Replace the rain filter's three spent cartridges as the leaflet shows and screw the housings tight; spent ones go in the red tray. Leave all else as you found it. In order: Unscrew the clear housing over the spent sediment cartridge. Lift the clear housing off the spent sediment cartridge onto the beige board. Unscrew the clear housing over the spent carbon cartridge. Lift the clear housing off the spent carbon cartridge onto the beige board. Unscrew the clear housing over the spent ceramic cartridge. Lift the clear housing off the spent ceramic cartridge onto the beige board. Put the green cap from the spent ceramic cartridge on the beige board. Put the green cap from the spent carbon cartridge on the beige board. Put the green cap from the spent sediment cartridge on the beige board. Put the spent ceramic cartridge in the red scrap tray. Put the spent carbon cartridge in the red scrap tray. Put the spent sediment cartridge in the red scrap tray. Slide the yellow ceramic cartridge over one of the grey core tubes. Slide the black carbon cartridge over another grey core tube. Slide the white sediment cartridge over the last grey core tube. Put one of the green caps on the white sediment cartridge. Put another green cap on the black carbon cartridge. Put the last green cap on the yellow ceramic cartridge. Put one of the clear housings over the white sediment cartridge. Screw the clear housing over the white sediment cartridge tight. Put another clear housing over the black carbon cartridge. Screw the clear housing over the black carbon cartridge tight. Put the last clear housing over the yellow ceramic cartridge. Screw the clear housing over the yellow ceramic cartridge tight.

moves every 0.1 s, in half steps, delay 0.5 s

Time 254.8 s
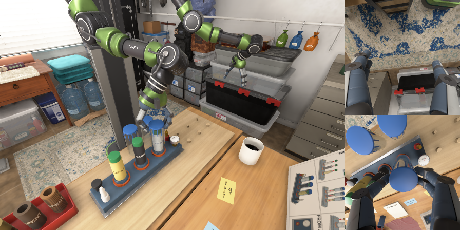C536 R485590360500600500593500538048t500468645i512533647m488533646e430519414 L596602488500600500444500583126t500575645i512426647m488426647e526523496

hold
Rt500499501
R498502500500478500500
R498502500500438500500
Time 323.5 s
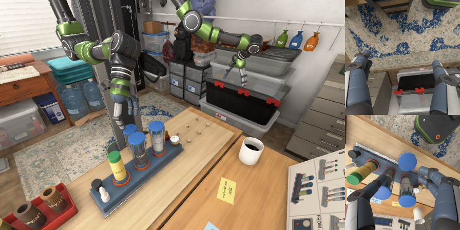C536 R459585365500600500520500598068t500457645i512542646m488541646e396541434 L596602488500600500444500583126t500575645i512426647m488426647e526523496

hold
hold
hold
R498516500
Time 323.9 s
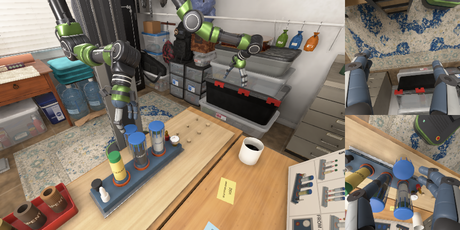C536 R458591367500600500520500598068t500457645i512542646m488541646e392542438 L596602488500600500444500583126t500575645i512426647m488426647e526522495

R498530500
R496544501
R496548501t500504500i500496500m500496500
R496542501t500505500i500495500m500495500
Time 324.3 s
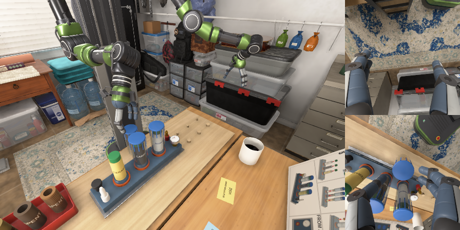C536 R458592367500600500519500598068t500457645i512542646m488541646e392542438 L596602488500600500444500583126t500575645i512426647m488426647e526523496

R498530500t500505500i500495500m500495500
R498516500t500505500i500495500m500495500
Rt500505500i500495500m500495500
Rt500505500i500495500m500495500
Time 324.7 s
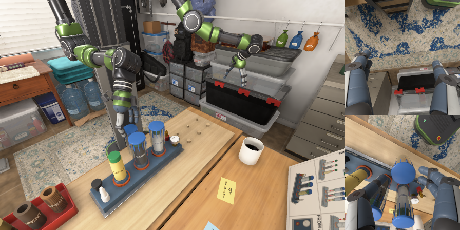C536 R458597367500600500519500598068t500457645i512542646m488541646e392542438 L596602488500600500444500583126t500575645i512426647m488426647e526522495

Rt500505500i500495500m500495500
Rt500500501i500495500m500501500
R498498500t500504500i500498500m500497500
R498482500t500510498i500494499m500493499
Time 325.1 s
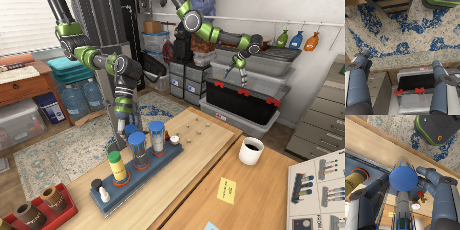C536 R458602367500600500519500598054t500464645i512536646m488535646e392542438 L596602488500600500444500583126t500575645i512426647m488426647e526522496

R498460500t500517496i500490498m500488498
R498428500500490500500t500516496i500488498
R496402501500482500500t500516496i500487497m500486497
R496386501500474500500i500486497
R496380501500472500500
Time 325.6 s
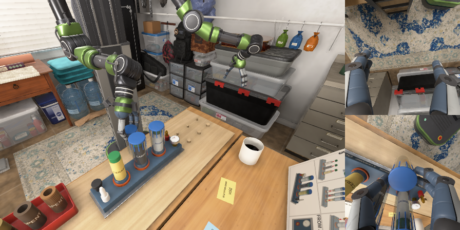C536 R458602367500600500520500598051t500466646i512533647m488533647e392542438 L596602488500600500444500583126t500575645i512426647m488426647e526522495

R498380496502472500500
R498382486502472500500
R497394462500472500500
R494410436500474500500
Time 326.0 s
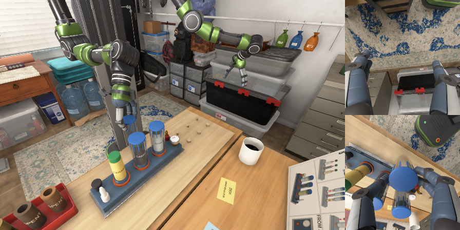C536 R458588367500600500513500599048t500468645i512533647m488533647e392542438 L596602488500600500444500583126t500575645i512426647m488426647e526522495

R493438410500474500500
R492462392500472500500
R491484384500472500500
R491496384500474500500
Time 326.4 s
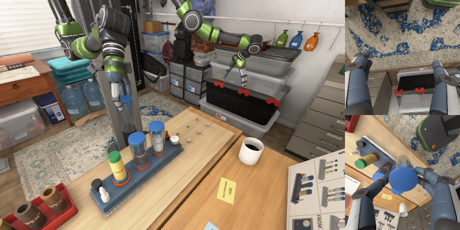C536 R458566366501600500495500600048t500468645i512533647m488533646e393541436 L596602488500600500444500583126t500575645i512426647m488426647e526522496

R493508400498478500500
R494514420498482498500
R495518448498486498500
R494520470498490498500
